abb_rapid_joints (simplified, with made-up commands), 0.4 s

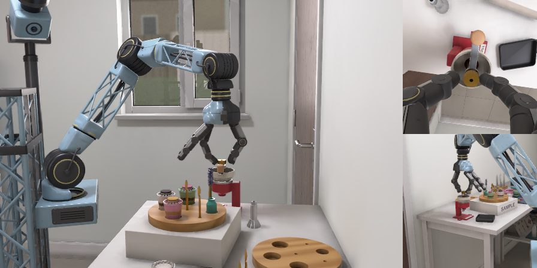R joints -14 33 -75 93 34 79 129, 565 -379 176, 2 0 -100, -97 26 -2, 30, tips 0 -28 175, 30 124 157, 0 25 178, -30 125 157. Torso joints 303. Camera 222 -1555 417, 23 96 -14, 97 -23 -1
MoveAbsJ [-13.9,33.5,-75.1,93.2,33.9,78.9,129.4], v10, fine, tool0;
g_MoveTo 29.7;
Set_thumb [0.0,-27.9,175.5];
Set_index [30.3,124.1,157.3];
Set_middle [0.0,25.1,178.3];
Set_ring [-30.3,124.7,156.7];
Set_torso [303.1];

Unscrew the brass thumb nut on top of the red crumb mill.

MoveAbsJ [-13.7,34.0,-75.6,92.9,34.4,79.6,132.0], v10, fine, tool0;
g_MoveTo 12.9;
Set_thumb [0.0,-20.6,173.5];
Set_index [30.3,117.1,163.3];
Set_middle [0.0,10.9,173.4];
Set_ring [-30.3,118.7,161.7];
